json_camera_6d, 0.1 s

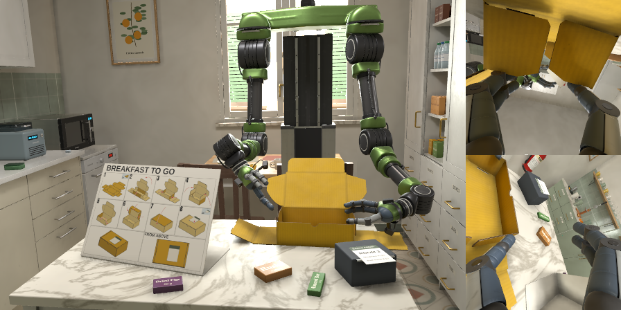R 105 128 1304, 47 46 -75, -30 -72 -63, 92, tips 0 -55 145, 12 54 147, -12 54 147. L 374 190 1311, -96 11 24, -20 29 -94, 78, tips 0 48 145, 12 -47 146, -12 -47 146. Base. Camera 1381, -4 -98 -18
{"right": {"position": [0.105, 0.128, 1.304], "rotation": [0.832, -0.519, 0.196, -0.300, -0.718, -0.628], "gripper": 0.092, "thumb": [0.000, -0.055, 0.145], "index": [0.012, 0.054, 0.147], "middle": [-0.012, 0.054, 0.147]}, "left": {"position": [0.374, 0.190, 1.311], "rotation": [0.177, 0.950, 0.258, -0.200, 0.291, -0.936], "gripper": 0.078, "thumb": [0.000, 0.048, 0.145], "index": [0.012, -0.047, 0.146], "middle": [-0.012, -0.047, 0.146]}, "base": [0.000, 0.000, 0.000]}

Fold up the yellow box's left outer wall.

{"right": {"position": [0.084, 0.129, 1.312], "rotation": [0.643, -0.714, -0.277, -0.698, -0.397, -0.596], "gripper": 0.092, "thumb": [0.000, -0.055, 0.145], "index": [0.012, 0.054, 0.147], "middle": [-0.012, 0.054, 0.147]}, "left": {"position": [0.374, 0.194, 1.313], "rotation": [0.177, 0.949, 0.261, -0.200, 0.294, -0.935], "gripper": 0.081, "thumb": [0.000, 0.050, 0.145], "index": [0.012, -0.047, 0.146], "middle": [-0.012, -0.047, 0.146]}, "base": [0.000, 0.000, 0.000]}
